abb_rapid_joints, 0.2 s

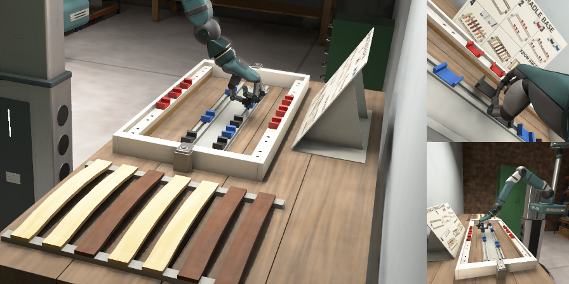R joints 89 56 98 -15 1, 90 -618 56, 2 -7 -100, 0 -100 7, 11, tips 17 28 107, 18 64 108, 7 43 68. Torso joints 716. Base. Camera -1522 -952 649, 89 23 -40, 28 -96 7
MoveAbsJ [88.7,56.0,98.2,-15.5,1.4], vmax, fine, tool0;
g_MoveTo 11.1;
Set_thumb [17.1,27.8,106.7];
Set_index [17.5,64.3,108.0];
Set_middle [6.5,43.5,68.1];
Set_torso [716.2];
Set_base [0.0,0.0,0.0];

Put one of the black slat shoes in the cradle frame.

MoveAbsJ [87.9,58.6,87.6,-6.3,2.0], vmax, fine, tool0;
g_MoveTo 0.0;
Set_thumb [17.2,33.9,104.0];
Set_index [18.7,57.0,105.2];
Set_middle [6.5,43.5,65.1];
Set_base [-0.2,0.0,0.0];
